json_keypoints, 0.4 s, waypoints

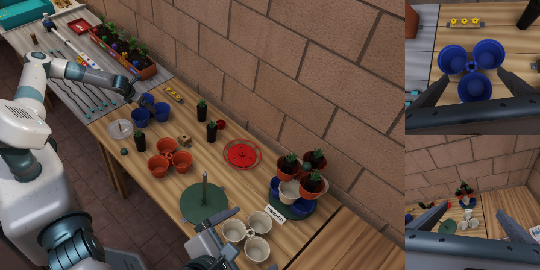R 409 -471 659, 80 18 -57, 1 -96 -29, 128. L 600 547 113, 44 16 -88, 33 -94 0, 126. Base. Camera 152 -647 1340, 37 53 -76, 84 -55 2
{"right": {"points": [312.5, -493.2, 727.4, 407.8, -400.4, 680.7, 410.0, -542.1, 638.1]}, "left": {"points": [547.0, 528.3, 219.0, 624.5, 478.5, 112.9, 575.6, 616.2, 113.2]}, "base": [0.0, 0.0, 0.000]}

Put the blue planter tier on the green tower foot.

{"right": {"points": [312.3, -493.2, 727.3, 407.7, -400.5, 680.7, 409.9, -542.2, 638.2]}, "left": {"points": [531.9, 522.7, 219.9, 609.2, 472.9, 113.7, 560.5, 610.7, 114.2]}}
